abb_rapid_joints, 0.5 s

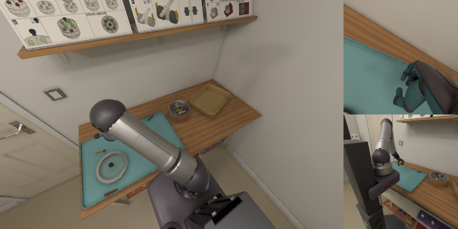R joints -38 55 -6 93 108 -25 -61, 569 238 935, 0 0 -100, 95 -31 0, 10, tips 18 29 107, 18 65 107, 7 43 75, -10 40 66, -21 39 60. Torso joints 824. Base. Camera 10 119 1705, 56 -31 -77, -48 -88 0
MoveAbsJ [-37.7,55.0,-6.1,93.2,107.6,-25.2,-61.3], vmax, fine, tool0;
g_MoveTo 9.8;
Set_thumb [17.5,29.3,106.5];
Set_index [17.8,64.8,107.4];
Set_middle [6.6,43.4,74.6];
Set_ring [-10.1,40.2,66.3];
Set_little [-21.0,38.7,59.5];
Set_torso [823.8];
Set_base [0.0,0.0,0.0];

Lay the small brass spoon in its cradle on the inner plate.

MoveAbsJ [-43.6,64.4,2.9,75.0,115.0,-36.7,-70.4], vmax, fine, tool0;
g_MoveTo 9.9;
Set_thumb [18.1,29.4,105.8];
Set_index [17.8,64.9,107.3];
Set_middle [6.5,44.2,74.2];
Set_ring [-10.1,40.2,66.5];
Set_little [-20.6,38.7,59.5];
Set_torso [822.9];
